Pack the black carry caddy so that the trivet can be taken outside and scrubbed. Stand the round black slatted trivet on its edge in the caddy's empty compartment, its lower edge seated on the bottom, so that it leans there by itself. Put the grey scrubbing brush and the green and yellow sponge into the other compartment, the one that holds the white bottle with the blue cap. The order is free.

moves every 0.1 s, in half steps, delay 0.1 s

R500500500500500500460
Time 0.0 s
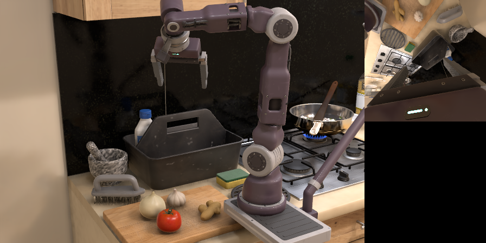C518 R497583587508582557402498518110e554539543

R492510501498504502460
R481524504495512508460
R467540509493520511500
R455552511490526515460
R448558513488532517474
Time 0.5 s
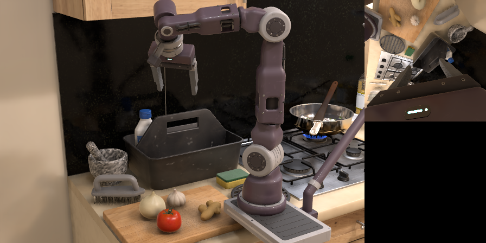C518 R493589588509584553404493528076e550538545

R448560513488534519500
R448560513488532521500
R446562512488532521500
R445560510488532519500
R445560510488532519500
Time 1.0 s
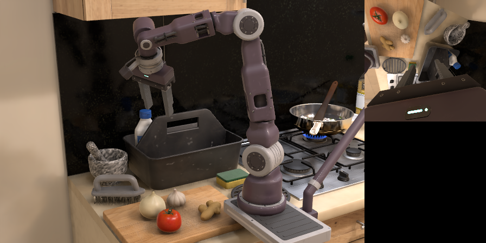C518 R478606592510591540421483558060e533539556

R446560512488532519500
R446560512488532521500
R444562512488532521500
R445560510488532519500
R444560512488532519500
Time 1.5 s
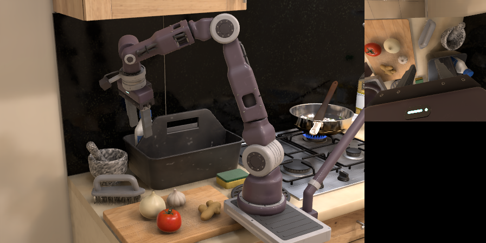C518 R465621595505595529441479578060e524543563

R445560510490532519500
R444560512490532519500
R444560512488532519500
R446560512488534519500
R448562513490534519500
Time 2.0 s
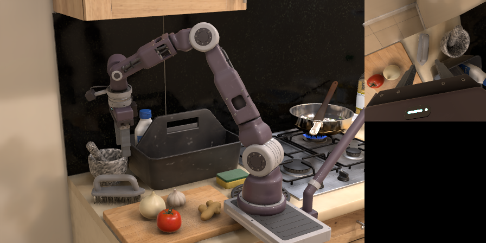C518 R450638598497598518473482595060e509550572

R453558511490530519500
R461550510490526515500
R469538509493522513500
R477528506495516510500
R486516503497508506500
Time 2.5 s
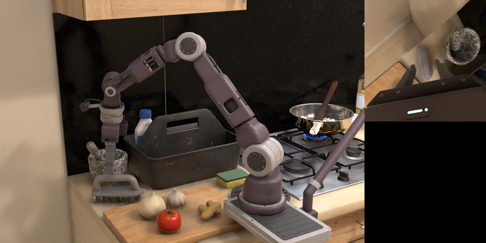C518 R441650600489599512497488599060e502556576

R494506501
hold
hold
R500502500
R496516502
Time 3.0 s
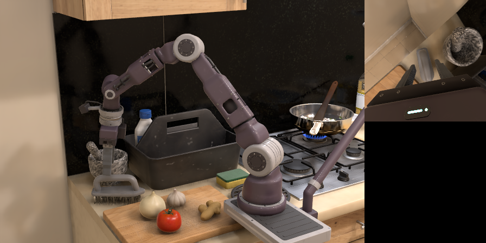C518 R440651600488599512498488599060e502557576

R494532501500502500500
R494538501
R496536502
R498534504
R498530504
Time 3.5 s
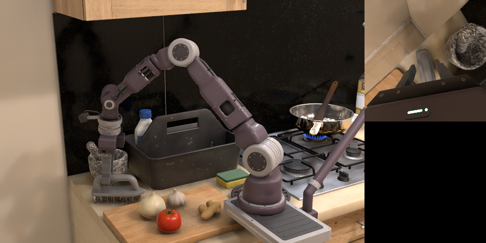C518 R439659601489599512499488599060e498560577

R498518502
hold
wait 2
R500500500500500500460
R500500500500500500460
R500500500500500500460
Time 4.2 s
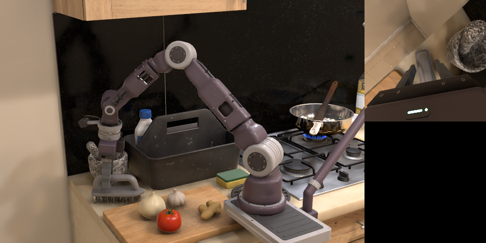C518 R439662601488599512499488599060e497561577

hold
R500500500500500500460
R500500500500500500474
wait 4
R502472500
R504442498502498502500
